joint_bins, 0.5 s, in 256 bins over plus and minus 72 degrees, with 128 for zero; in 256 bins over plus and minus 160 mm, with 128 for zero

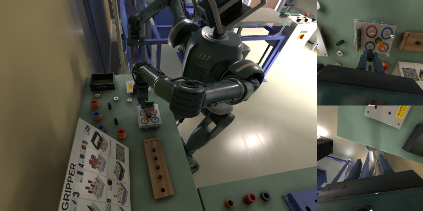R joints 37 118 -46 131 -76 72 -88, 258 -431 156, 0 0 -100, 95 30 0, 50. L joints 107 13 -107 106 103 -73 67, 369 -11 129, 0 -1 -100, 37 93 -1, 17. Torso joints 360. Base. Camera 554 527 728, -31 -61 -73, -91 41 4

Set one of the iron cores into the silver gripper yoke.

128 128 128 128 128 128 128 115 122 126 121 127 120 135 130 1 129 128 128 128
